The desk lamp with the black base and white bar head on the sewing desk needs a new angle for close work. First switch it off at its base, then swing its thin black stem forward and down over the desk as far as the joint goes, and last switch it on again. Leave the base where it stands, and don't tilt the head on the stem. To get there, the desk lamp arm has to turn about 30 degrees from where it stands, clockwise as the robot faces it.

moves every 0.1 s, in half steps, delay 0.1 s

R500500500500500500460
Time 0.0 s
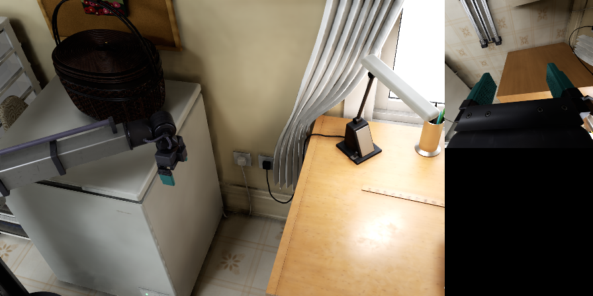C545 R429782507500600500531500595094e405734499

R499500506502496496460
R496500512505490490460
R491498523509480480460
R487494535512470471460
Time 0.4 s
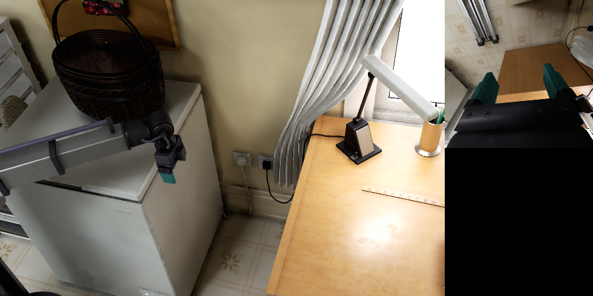C545 R428782508504600502527497596079e403734500

R482490542514462463465
R478482547514458455500
R476474548512456449500
R474466548509454444500
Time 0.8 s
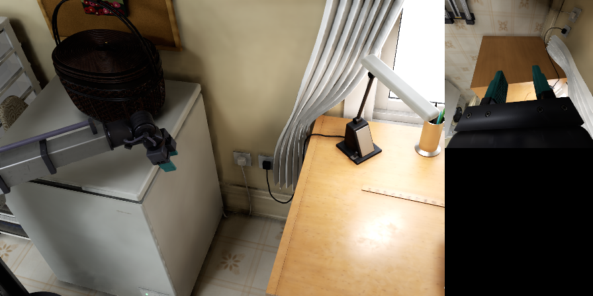C545 R425780516527595515500485599043e390734501

R472460542506456444500
R469454537504458443500
R468452532500464445500
R470452527499470451500
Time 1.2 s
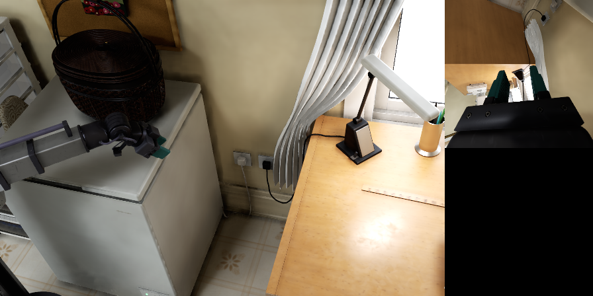C545 R419772524553579530466488593040e373734501

R476460518498478461500
R481470512499484472500
R490482506498492482500
hold
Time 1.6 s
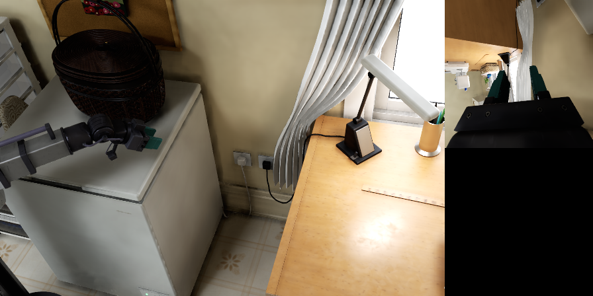C545 R415766528566566537452499587040e361734500

hold
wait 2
B504500500
B512500500
B520500500
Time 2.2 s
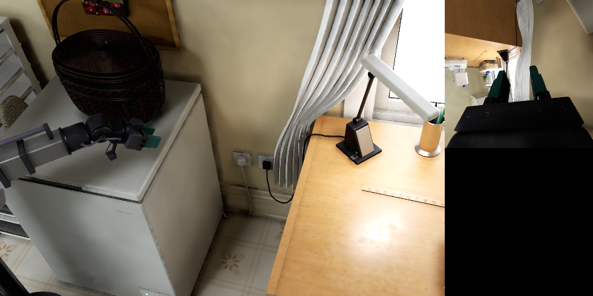C545 R415765528567564537451500587040e360734499

B528500500
B535500500
B542500500
B548500500
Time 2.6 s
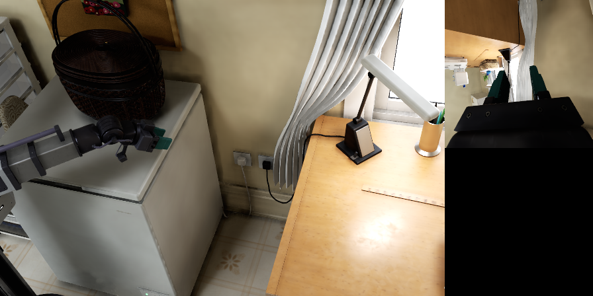C545 R425765524567564537451500587040e370734496

B553500500
B558500501
B563500501
B567500500
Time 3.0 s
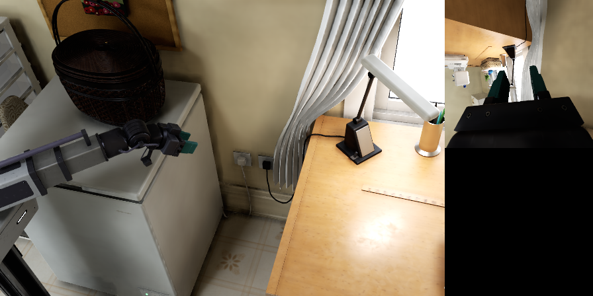C545 R443765518567564537451500587040e391734489

B570500500
B571500500
B572500500
B573500500
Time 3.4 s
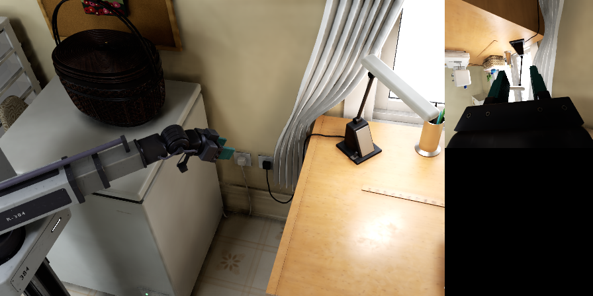C545 R471765509567564537451500587040e419734480

B571499501
B570499501
B568500500
B566500500
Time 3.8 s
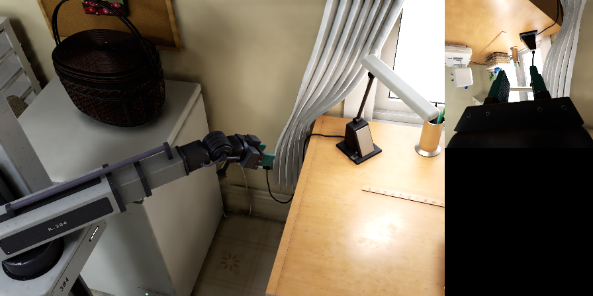C545 R504765499567564537451500587040e448734470

B561500500
B556500500
B551500500
B545500500
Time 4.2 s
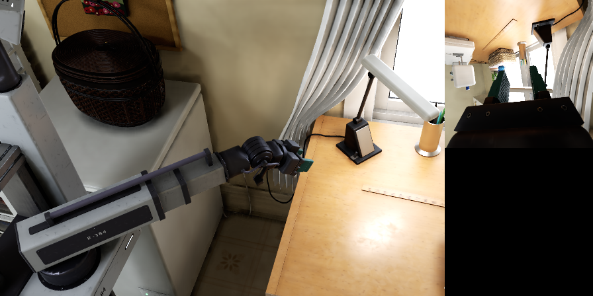C545 R529765491567564537451500587040e474734462

B538500500
B531500500
B524500500
B516500500
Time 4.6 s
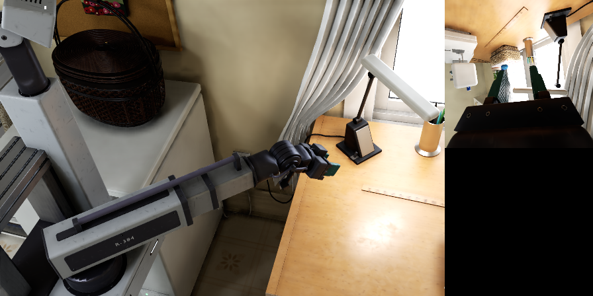C545 R545765485567564537451500587040e490734457

B508500500
hold
hold
R503500515
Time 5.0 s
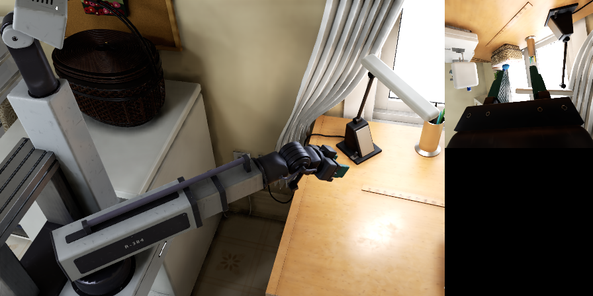C545 R550765484567564537451500587040e494734455

R510500530
R515500552
R517500567
R522500586
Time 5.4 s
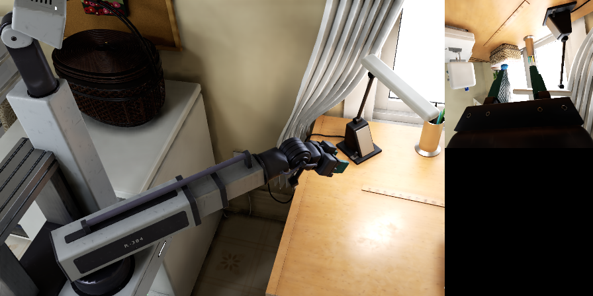C545 R550765488567564537451500587040e496734460

R525500598
R526500602
R527500604
R525500605
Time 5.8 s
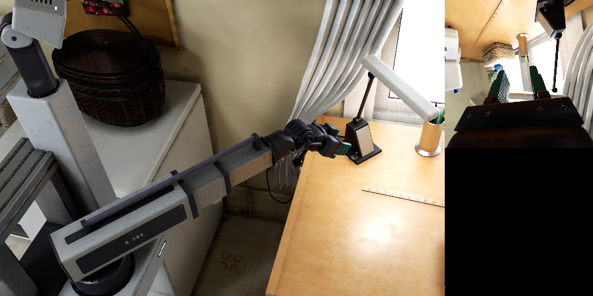C545 R555765507567564537451500587040e501734476

R525500605
R527500604
R525500598
R523500587
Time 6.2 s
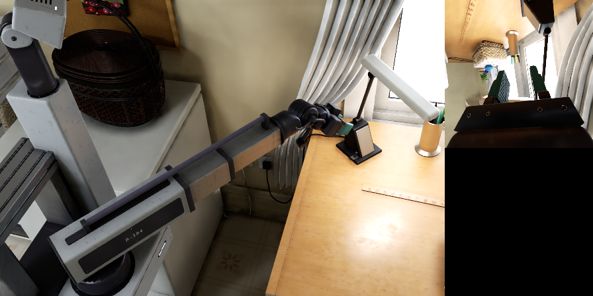C545 R560765525567564537451500587040e508734494

R517500575
R513500553
R508500535
R504498517
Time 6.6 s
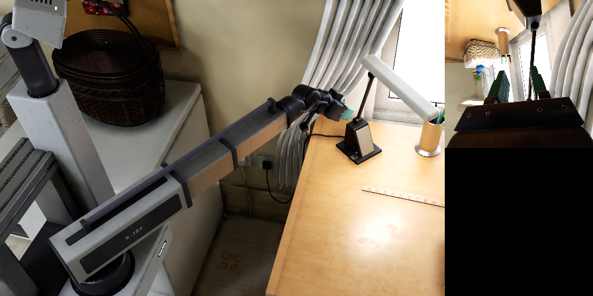C545 R564765542567564537451500587040e512734508

hold
R500500500
hold
hold
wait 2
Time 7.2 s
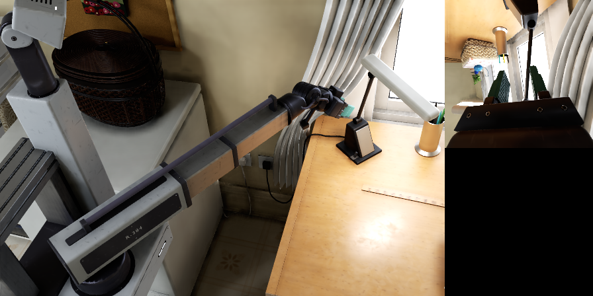C545 R564765544567564537451500587040e513734510

R502500499
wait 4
R500506500
R500516500e502516499
R500528500e502528499
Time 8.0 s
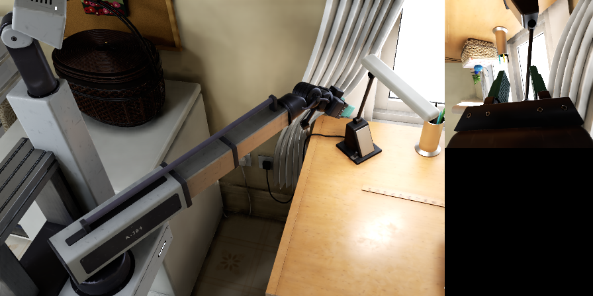C545 R565765544567564537451500587040e513734510

R500540500e502538499
R500552500e503546501
R500562500e506550501
R500564500e506550501
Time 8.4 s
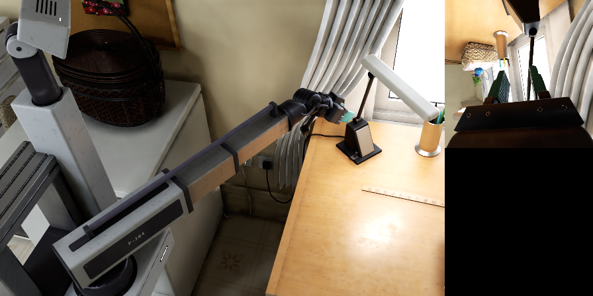C545 R565772544567564537451500587040e513741510

R500562500e504550500
R500558500e502550499
R500556500e502550499
R500558500e502550499
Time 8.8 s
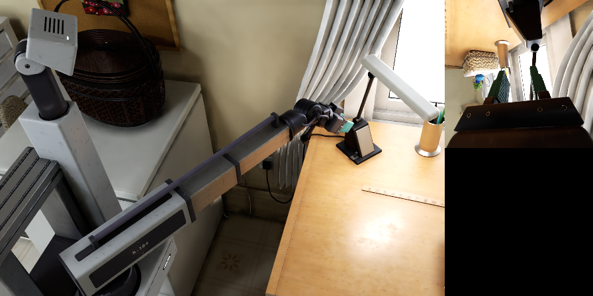C545 R565782544566566537451500587040e513751510

R500558500e502550499
R500556500e502550499
R500558500e502550499
R500556500e502550499
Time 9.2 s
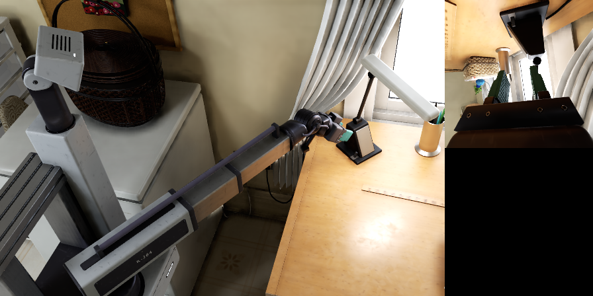C545 R565792544566566537451500587040e513761510

R500558500e502550499
R500556500e502550499
R500556500e502550499
R500556500e502550499
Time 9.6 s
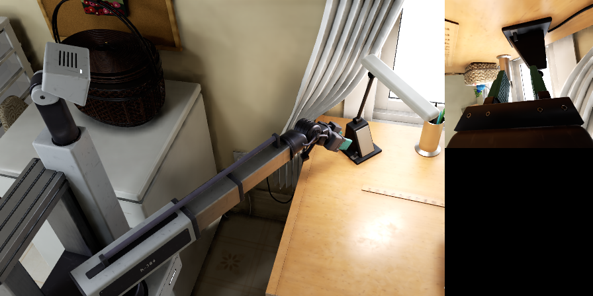C545 R565803544566566537451500587040e513771510

R500556500e500550500
R500550500e499550498
R500540500e496544498
R500526500e499528498
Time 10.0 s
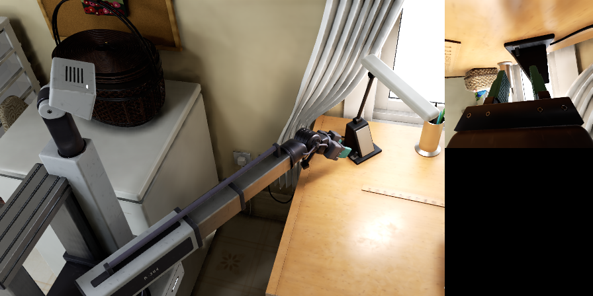C545 R565812544566565537451500587040e513781510

hold
hold
hold
hold
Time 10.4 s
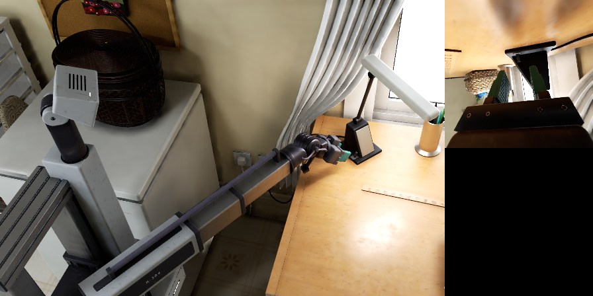C545 R565816544567564537451500587040e513785510

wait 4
R501506502499500506482
R505514504495500510500
R510524505490498518500
R513532506486498523500
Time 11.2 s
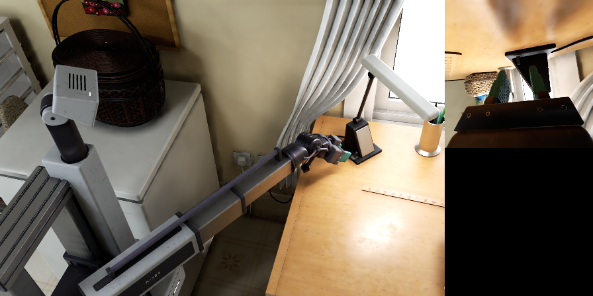C545 R565817545564568536451500587034e514784511

R516536506485498529500
R517538508483500530500
R520534509483500530500
R521528510484500527500
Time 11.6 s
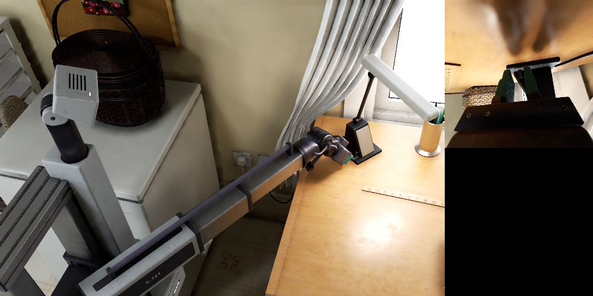C545 R568823546552580530450500587022e523784515

R521520510490500521500
R522512512493500514500
R521506510
R518502510
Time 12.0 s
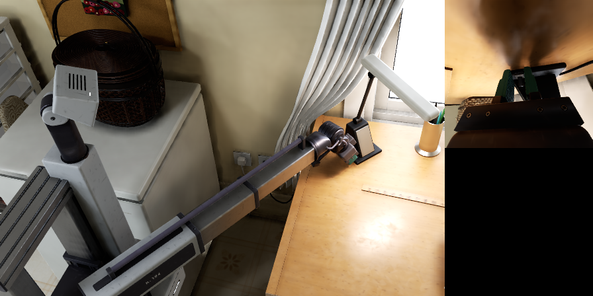C545 R573828548540589523450499587022e533784521

R514500507
R512500507
hold
R503500501500500500487
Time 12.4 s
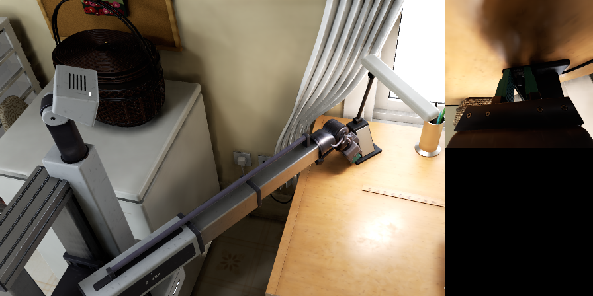C545 R575828550539589523450500587022e536784523

hold
R500500500
hold
hold
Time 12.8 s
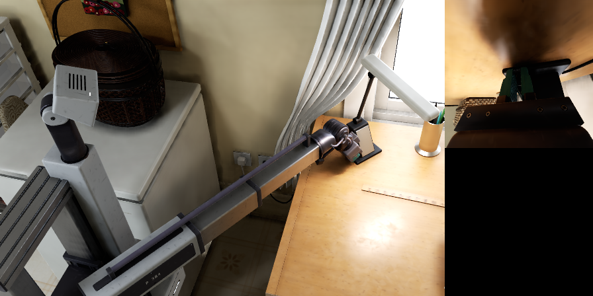C545 R575828550539589523450500587010e537784523

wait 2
R496500498
R491500497
R487500494
R486500493
R486500493
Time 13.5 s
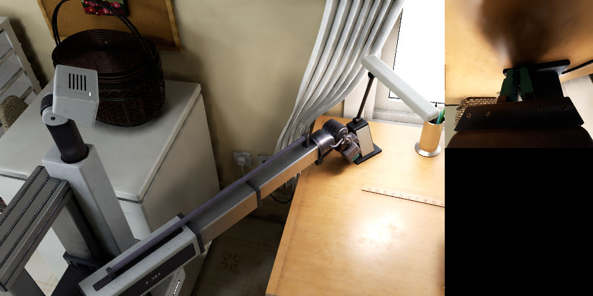C545 R574828549539589523450500587010e536784522

R487500494500500500510
R491500497
hold
hold
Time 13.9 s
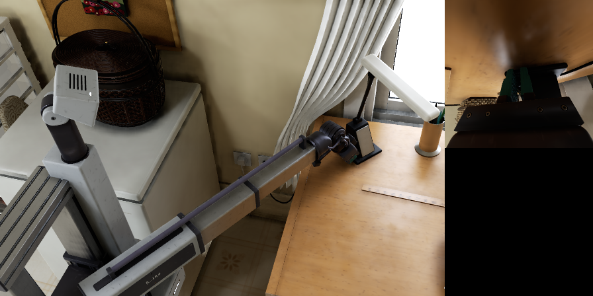C545 R572828548540589523450500587010e534784521

R497500499
hold
hold
R499500498
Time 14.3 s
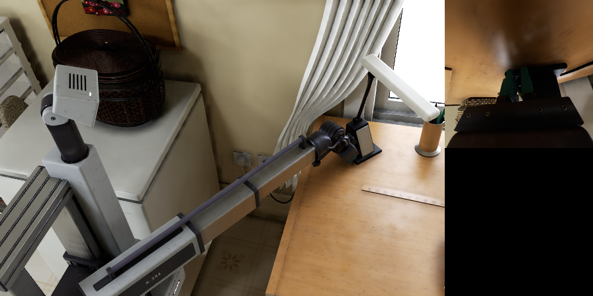C545 R572828548539589523450500587016e533784521

hold
R498496497502500496500
R493490497505500490520
R490482499512502482500
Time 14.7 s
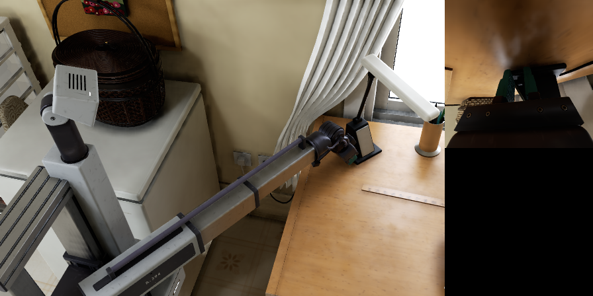C545 R572828548540589523450500587020e533784521

R491474504518506476500
R491466513524510475500
R492462522526514474500
R494458528529516474500
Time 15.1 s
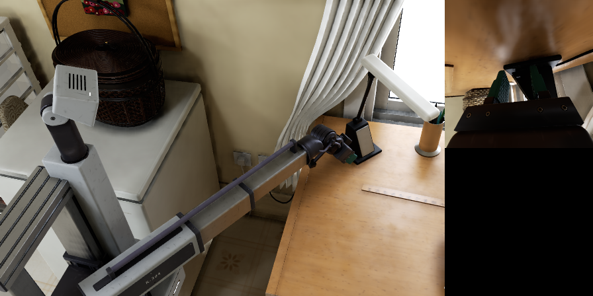C545 R570824548550581530452498588040e525784518

R495456529530514476500
R496458527529512479500
R496462524527510483500
R497472518520508487500
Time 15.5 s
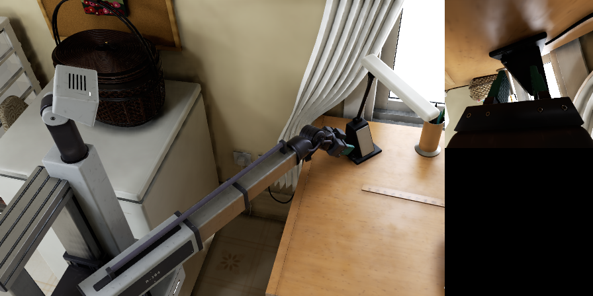C545 R569815553567563539460486591040e518784518

R499480513513506491500
R499488506
hold
R500498500
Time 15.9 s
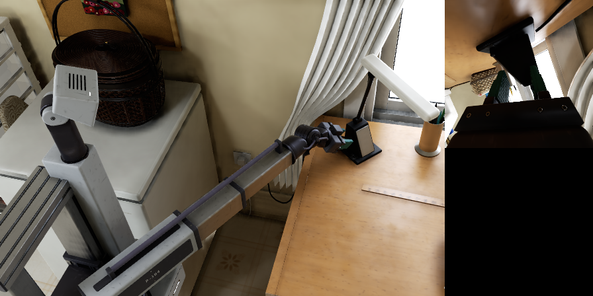C545 R569811556572555542463479591040e515784519

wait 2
R500498500
R500488500e499490498
R500474500e499476498
R500458500e500460500
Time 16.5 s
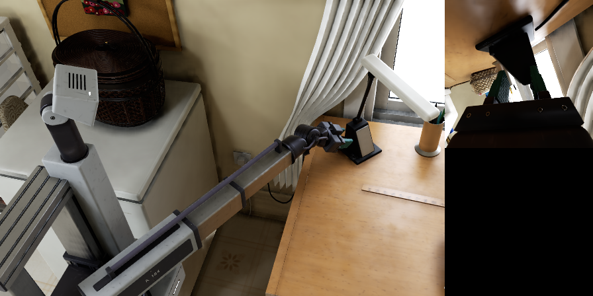C545 R569810556572555542463480591040e515784519

R500448500e499452498
R500438500e496450498
R500434500e495450496
R500440500e498450497
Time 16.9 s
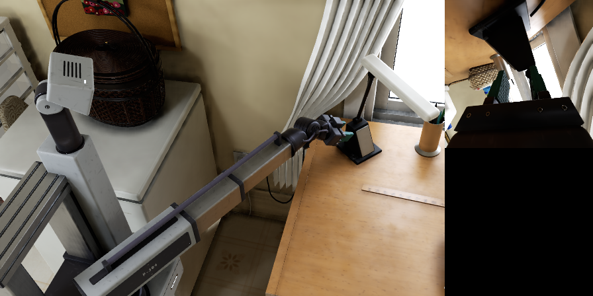C545 R569801556573554542463479591040e515775519

R500442500e499450498
R500444500e499450498
R500442500e499450498
R500442500e499450498
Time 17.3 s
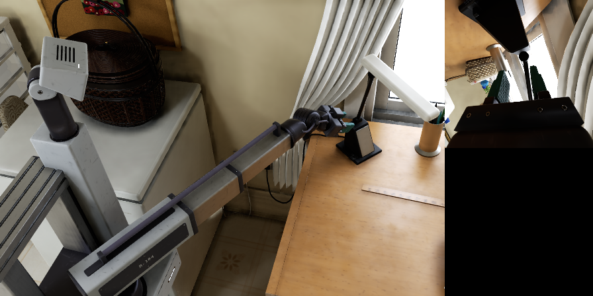C545 R569791556573553542463479590040e514765519

R500442500e499450498
R500442500e499450498
R500444500e500450500
R500450500e503450501
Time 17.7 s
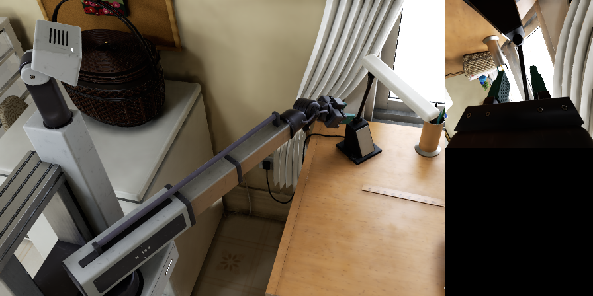C545 R569781556573553542463479590040e514755519

R500462500e503456501
R500478500499500503500
hold
hold
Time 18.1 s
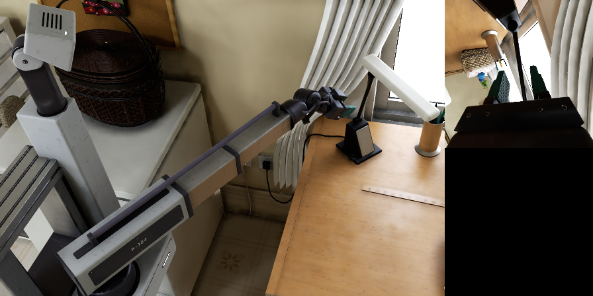C545 R569773556572555542463479591040e515747519

hold
hold
R512498504
R525500510
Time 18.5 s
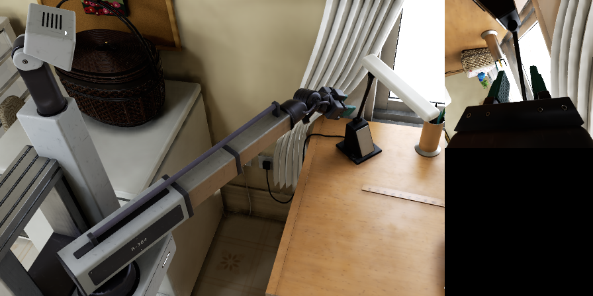C545 R569773556572555542463479591040e515747519

R541500516
R548500519500500500490
R548500519
R541500516
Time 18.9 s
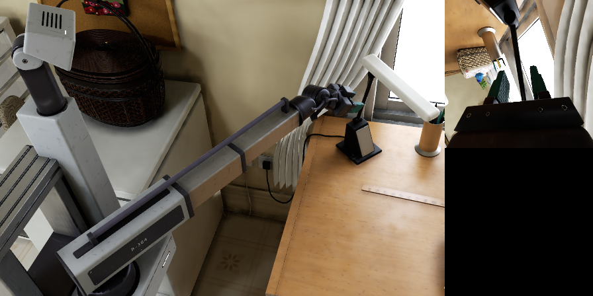C545 R577773559572555542463479591040e521747522

R536500515
R535500513
R531500511
R524500508
